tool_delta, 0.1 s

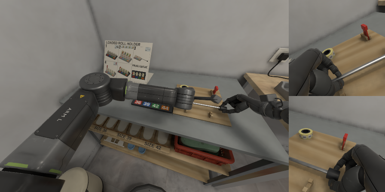R 392 393 322, -44 86 26, 29 -13 95, 11, tips 15 28 124, 15 64 125, 7 44 63, -10 43 56, -22 41 51. L 234 393 371, 32 93 16, -30 26 -92, 0, tips 15 -37 124, 17 -57 125, 7 -45 62, -10 -43 56, -22 -42 51. Base. Camera 1267, -3 67 74, 100 4 0

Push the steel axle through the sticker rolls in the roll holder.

R510507505500499500489t501512497i502489497m500500501r500499500l500500500 L489493498501500499500t501490497i501510496m500500500r500500500l500500500 B500500500
